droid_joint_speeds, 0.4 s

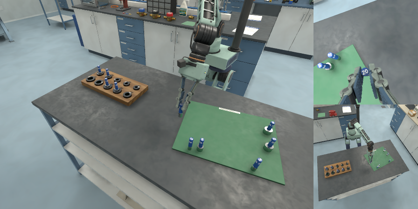R joints -7 41 23 76 -31 46 36, 693 218 149, 41 3 -91, 7 -100 0, 15. Torso joints 335. Base. Camera 1169 498 617, -57 -50 -65, -66 75 -1

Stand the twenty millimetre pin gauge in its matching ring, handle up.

[0.54, -0.23, 0.09, 0.43, 0.14, -0.25, -0.40, 1.00, 0.002, 0.000, 0.000, 0.000]
